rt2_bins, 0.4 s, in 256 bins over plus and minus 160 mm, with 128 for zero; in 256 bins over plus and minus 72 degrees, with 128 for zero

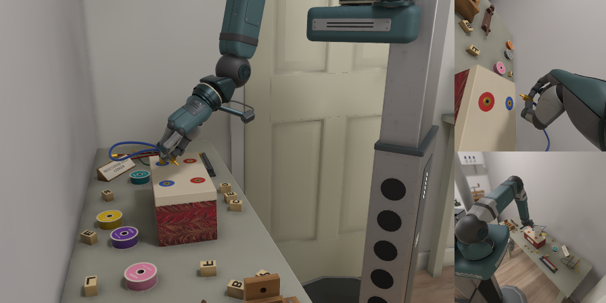R 252 594 960, 43 26 -87, -16 96 22, 0, tips 18 36 105, 19 58 108, 6 45 63. Base. Camera -278 1175 1241, 52 -79 -32, -84 -55 -2

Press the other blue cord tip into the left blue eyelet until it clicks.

0 131 135 141 115 73 166 255 128 128 128 128 128 128 128 128 128 128 128 128
